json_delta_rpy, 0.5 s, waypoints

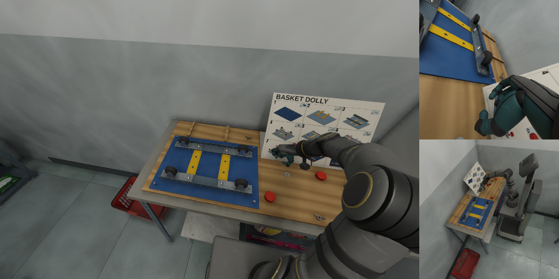R 484 -39 951, 1 1 -100, 68 73 1, 15, tips 14 20 91, 14 59 91, 6 37 62. Base. Head 11 45. Camera 19 174 1494, 69 14 -71, 19 -98 0

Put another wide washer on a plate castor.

{"arm": {"position": {"x": -24.7, "y": -49.8, "z": -31.9}, "rotation": {"roll": -0.5, "pitch": 0.3, "yaw": 0.0}, "thumb": {"thumb_x": 0.2, "thumb_y": -0.3, "thumb_z": 0.1}, "index": {"index_x": 0.0, "index_y": 0.1, "index_z": 0.0}, "middle": {"middle_x": 0.0, "middle_y": 0.1, "middle_z": 0.1}}}
